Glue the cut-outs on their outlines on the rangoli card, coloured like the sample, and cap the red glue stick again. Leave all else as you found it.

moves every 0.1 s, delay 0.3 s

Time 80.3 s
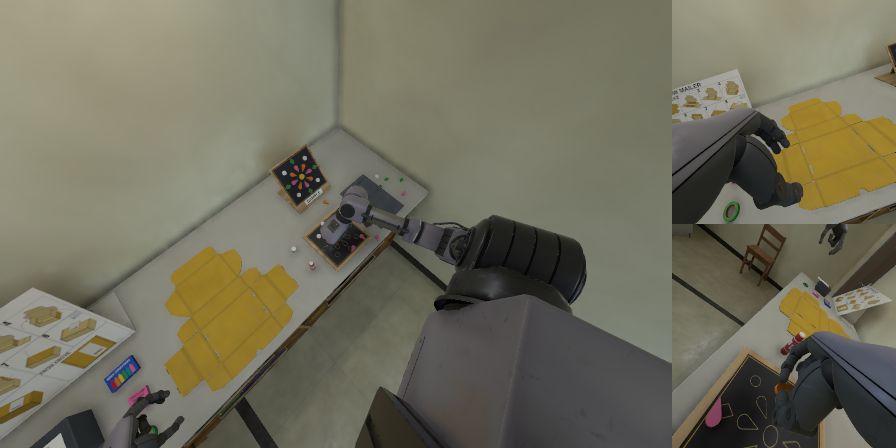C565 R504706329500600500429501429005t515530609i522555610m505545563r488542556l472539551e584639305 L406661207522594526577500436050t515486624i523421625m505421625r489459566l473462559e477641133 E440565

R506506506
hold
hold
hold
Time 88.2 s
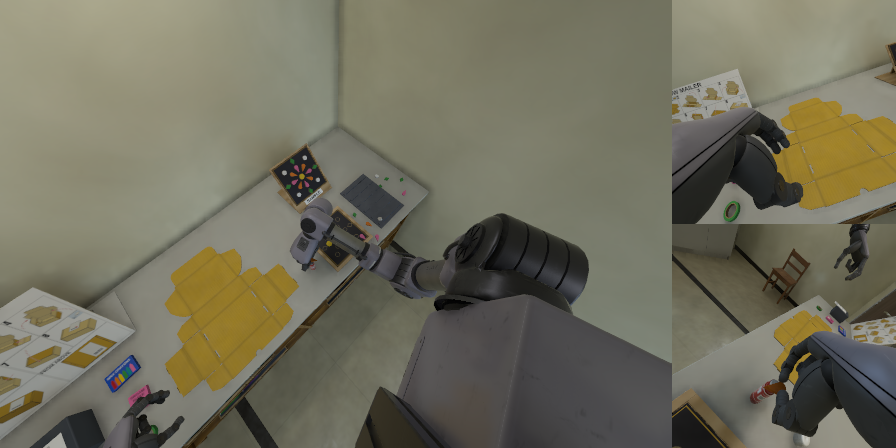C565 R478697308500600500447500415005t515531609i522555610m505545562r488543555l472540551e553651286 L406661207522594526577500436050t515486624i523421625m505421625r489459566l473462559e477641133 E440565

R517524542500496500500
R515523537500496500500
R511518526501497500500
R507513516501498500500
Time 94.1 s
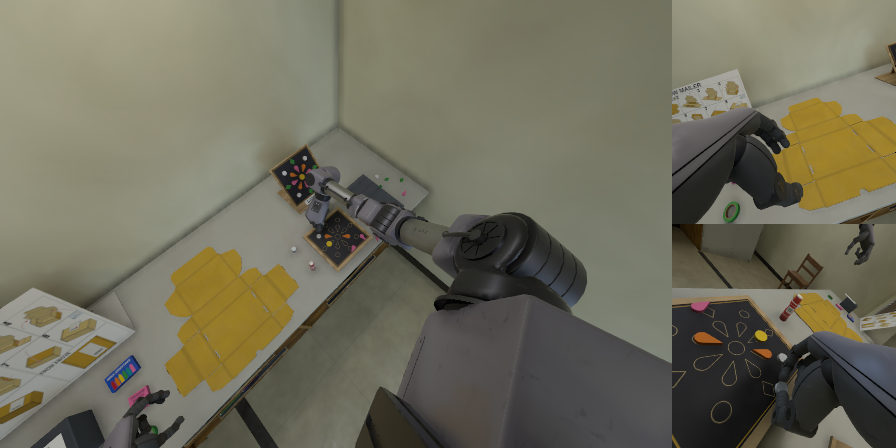C565 R485712348500600501457501410005t515530608i522556610m505543570r489540562l473538556e542640312 L406661207522594526577500436050t515486624i523421625m505421625r489459566l473462559e477641133 E440565

R489480445
R490482444m500500497r500501498l500501498
R490488448499499500500
R491494455t502508497m500501498r500501498l500501498
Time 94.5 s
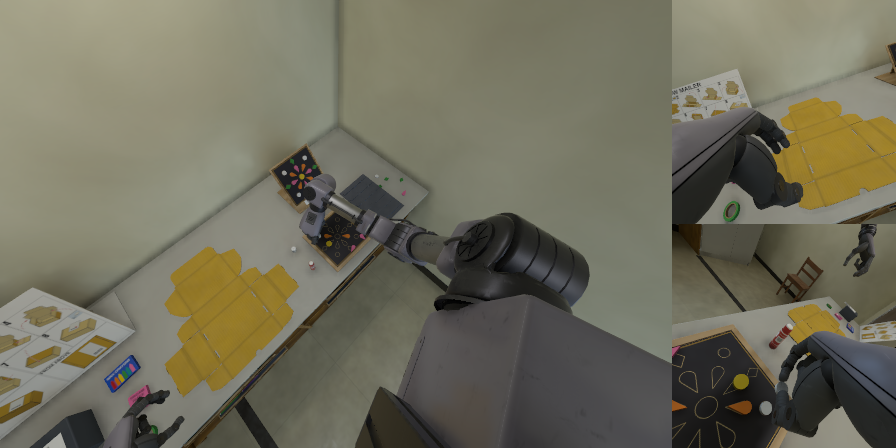C565 R481702327500600501458501409005t515530609i522556610m505543566r488541559l473538554e550647298 L406661207522594526577499436050t515486624i523421625m505421625r489459566l473462559e477641133 E440565

R494502471
R497508484
R500508495
R500505499
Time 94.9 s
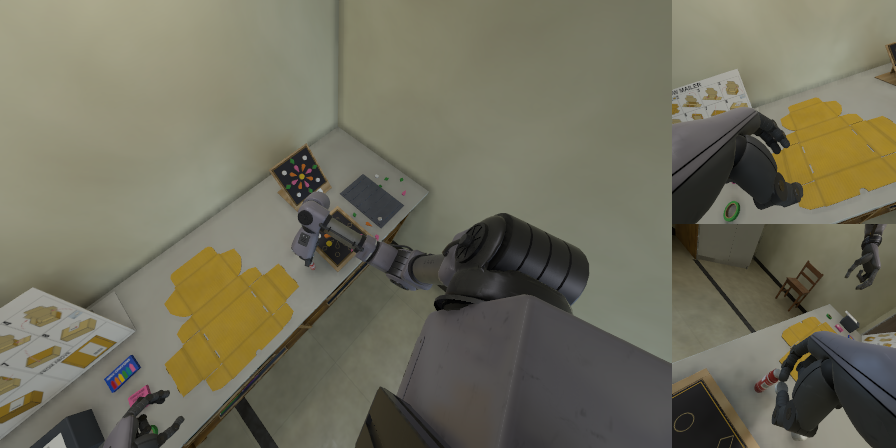C565 R477698307500600500458500409005t515530609i522556610m505544564r488542556l472539552e548652282 L406661207522594526577499436050t515486624i523421625m505421625r489459566l473462559e477641133 E440565

hold
R501502500
R501499500
R502496501
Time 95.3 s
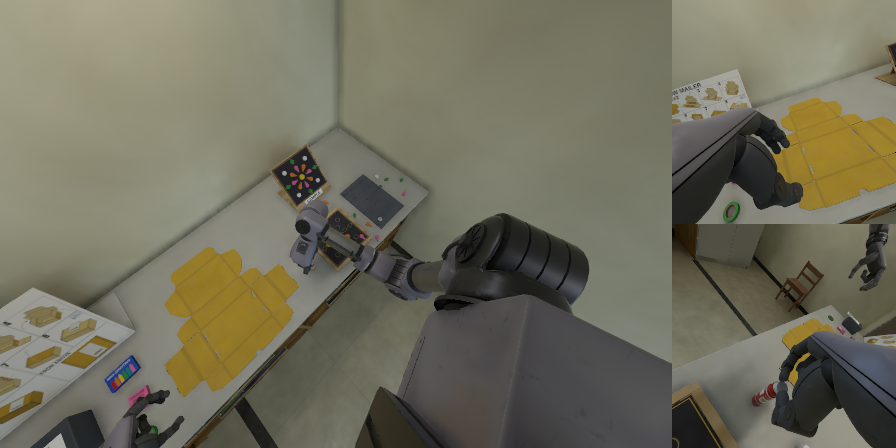C565 R477700304500600500459500409006t515530608i522556610m505544563r488542556l472540551e548652280 L406661207522594526577500436050t515486624i523421625m505421625r489459566l473462559e477641133 E440565

R506494504500498500500t502507498m500501499r500501500l500501500
R513493510500496500500
R527497520500493500500i499493496
R539504529500490500500t501508497
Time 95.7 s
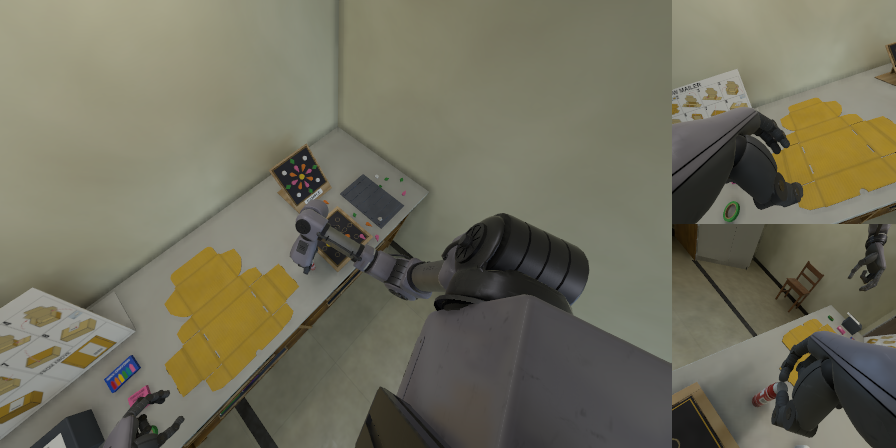C565 R477699304500600500459500409006t515530609i522556610m505544563r488542556l472540551e549652281 L406661207522594526577499436050t515486624i523421625m505421625r489459566l473462559e477641133 E440565

R547510534500488500500
R548512535500487500500
R547516534500487500500
R546518533500487500500
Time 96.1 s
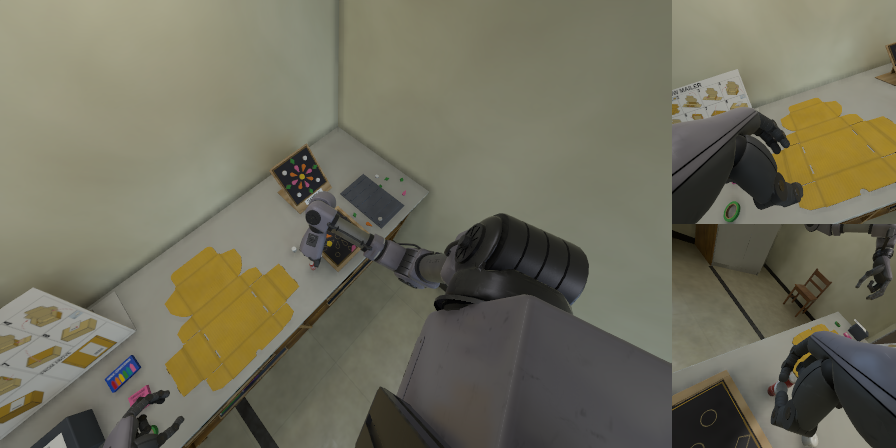C565 R490699314500600500470500405006t515529609i522556610m505545562r488543556l472541551e561649294 L406661207522594526577500436050t515486624i523421625m505421625r489459566l473462559e477641133 E440565

R544520531500488500500
R539519529500489499500
R528515521500492499500
R518511514500495500500t502509496i499493495
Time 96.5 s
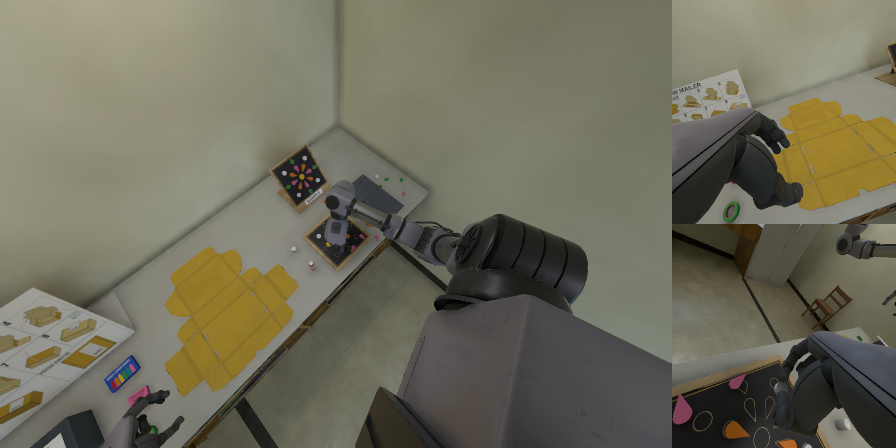C565 R510706328500600500488500401006t515529609i522556610m505545562r488543556l472541551e571643306 L406661207522594526577500436050t515486624i523421625m505421625r489459566l473462559e477641133 E440565

R509506506
R503503502
hold
hold
